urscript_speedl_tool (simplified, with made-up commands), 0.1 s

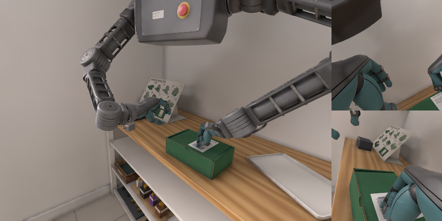R 143 316 588, -28 94 22, -7 -25 97, 0, tips 21 44 80, 17 48 124, 7 44 74, -10 41 66. L 0 212 613, 59 64 49, -46 77 -44, 31, tips 15 -24 124, 24 -70 125, 6 -70 125, -10 -40 66. Base. Camera 1185, 1 29 96, 100 -3 0

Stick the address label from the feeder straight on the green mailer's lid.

right: speedl(in_tool([0.000, 0.000, 0.000, 0.00, 0.00, 0.00]), a=5)
right: rq_move(255)
right: set_thumb([0.000, 0.000, 0.000])
right: set_index([0.000, 0.000, 0.000])
right: set_middle([0.000, 0.000, 0.000])
right: set_ring([0.000, 0.000, 0.000])
left: speedl(in_tool([0.000, 0.000, 0.000, 0.00, 0.00, 0.00]), a=5)
left: rq_move(172)
left: set_thumb([0.000, 0.000, 0.000])
left: set_index([0.000, 0.000, 0.000])
left: set_middle([0.000, 0.000, 0.000])
left: set_ring([0.000, 0.000, 0.000])
set_base([0.000, 0.000, 0.00])
